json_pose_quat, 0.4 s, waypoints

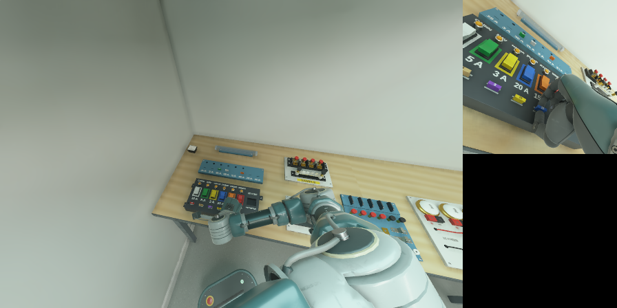R 378 -138 33, 9 -9 -99, 74 -66 13, 0, tips 17 35 105, 19 55 108, 7 45 63, -10 43 56, -22 42 51. Base. Camera 123 -36 750, 60 -27 -75, -41 -91 0
{"arm": {"position": [0.378, -0.138, 0.033], "rotation": [0.061, 0.910, 0.409, 0.024], "gripper": 0.000, "thumb": [0.017, 0.035, 0.105], "index": [0.019, 0.055, 0.108], "middle": [0.007, 0.045, 0.063], "ring": [-0.010, 0.043, 0.056], "little": [-0.022, 0.042, 0.051]}, "base": [0.000, 0.000, 0.000]}

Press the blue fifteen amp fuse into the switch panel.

{"arm": {"position": [0.378, -0.138, 0.034], "gripper": 0.007, "thumb": [0.018, 0.031, 0.106], "index": [0.018, 0.062, 0.108], "middle": [0.007, 0.044, 0.073], "ring": [-0.010, 0.041, 0.062], "little": [-0.021, 0.040, 0.058]}}
